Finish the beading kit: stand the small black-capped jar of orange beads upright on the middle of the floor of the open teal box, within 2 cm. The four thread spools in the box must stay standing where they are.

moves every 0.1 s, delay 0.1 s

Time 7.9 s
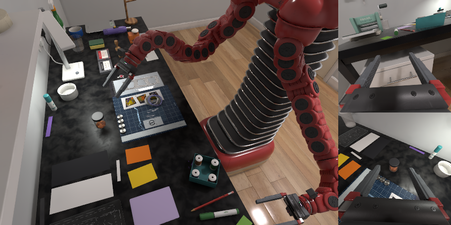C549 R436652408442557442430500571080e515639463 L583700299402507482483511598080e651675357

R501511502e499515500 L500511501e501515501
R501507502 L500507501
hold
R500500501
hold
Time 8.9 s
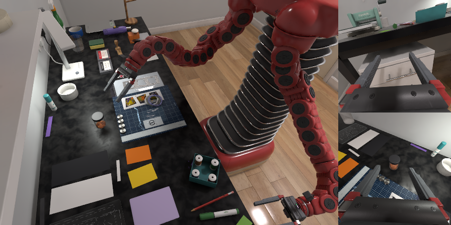C549 R434660407442558443430500571080e513645464 L583706299402507482483511598080e651681357

R479518480
R478521478
R477522479
R479519480
R481518483e482494495
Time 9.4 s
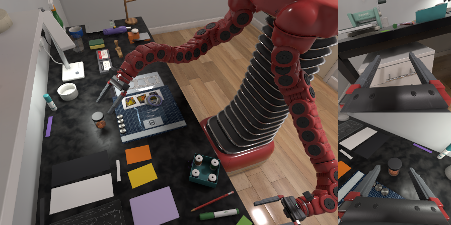C549 R425669397442558443430500571080e503642465 L583706299402507482482511598080e651681357

R484514485e487496491
R486511487e490496489
R488507489
R492506492
R495502497499501501500
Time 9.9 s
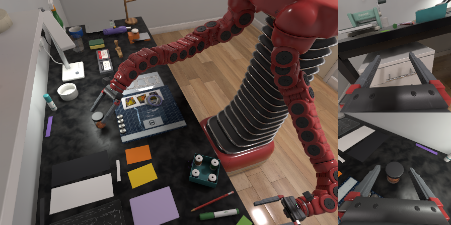C549 R418675391442558442430500571080e497638462 L583706299402507482483511598080e651682358

hold
R500499501
hold
hold
R500498501500500500460
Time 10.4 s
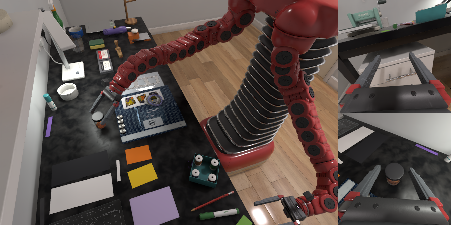C549 R418675391441557443430500571080e497638462 L583706299402507482483511598080e651682358

R500498501500500500460
R500498501500500500460
R501499501500500500460
R501499501500500500460
R501499501500500500490
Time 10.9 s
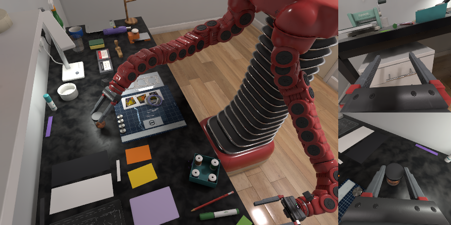C549 R418675391441557443430500571050e497638462 L583706299402507482483511598080e651682358

R502492500500500500490
R505482499499500500490e504502496
R513470495499499500500e509504490 Le502498499
R525464489500498500500
R537461481500496501500
